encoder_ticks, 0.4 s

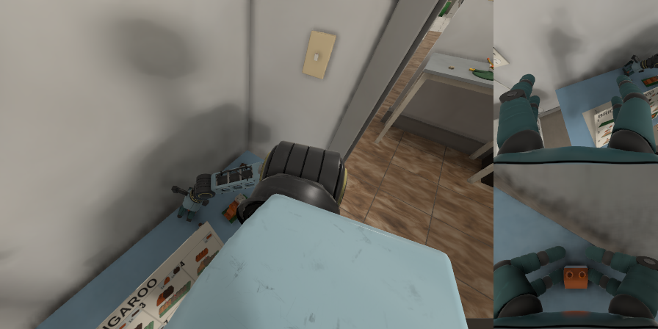R joints -5 49 -27 99 32 -41 107, 455 -300 10, 51 13 -85, 25 -97 0, 22, tips 19 -19 109, 19 19 108, -19 22 110, -19 -22 111. L joints 11 37 25 141 -104 97 -93, 423 237 437, 63 -52 -58, -63 -78 1, 112, tips 19 66 131, 19 -66 131, -19 -66 131, -19 66 131. Torso joints 757. Base. Head -67 50. Camera 83 -71 713, 25 -59 -76, -92 -39 0
1992,2604,1737,3170,2412,1587,3264,22,19,-19,109,19,19,108,-19,22,110,-19,-22,111,2179,2464,2333,3651,867,3153,992,112,19,66,131,19,-66,131,-19,-66,131,-19,66,131,757,0,0,2048,1288,2615

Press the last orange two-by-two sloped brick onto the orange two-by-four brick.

1977,2697,1731,3242,2514,1593,3187,23,19,-20,109,19,20,109,-19,16,108,-19,-16,108,2179,2464,2332,3652,866,3153,992,112,19,66,131,19,-66,131,-19,-66,131,-19,66,131,757,0,0,2048,1290,2615
